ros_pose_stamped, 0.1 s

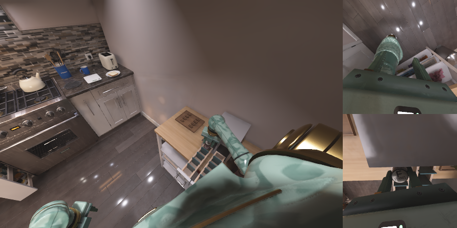R 295 -457 993, -1 0 -100, -89 -45 1, 40. L 272 235 1017, 0 0 -100, 82 -57 1, 71. Base. Head -31 45. Camera 83 -43 1660, 61 -37 -70, -52 -85 0
right_pose: {position: {x: 0.2952, y: -0.4575, z: 0.9930}, orientation: {x: 0.851, y: -0.526, z: -0.007, w: 0.002}}
right_gripper: {position: 0.0404}
left_pose: {position: {x: 0.2716, y: 0.2350, z: 1.0172}, orientation: {x: 0.886, y: 0.463, z: 0.001, w: 0.003}}
left_gripper: {position: 0.0709}
base: {forward: 0.0000, left: 0.0000, turn_left: 0.000}
head: {pan: -0.549, tilt: 0.782}

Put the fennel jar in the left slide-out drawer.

right_pose: {position: {x: 0.2951, y: -0.4578, z: 0.9926}, orientation: {x: 0.851, y: -0.526, z: -0.007, w: 0.003}}
right_gripper: {position: 0.0305}
left_pose: {position: {x: 0.2712, y: 0.2353, z: 1.0173}, orientation: {x: 0.886, y: 0.463, z: 0.001, w: 0.003}}
head: {pan: -0.546, tilt: 0.781}
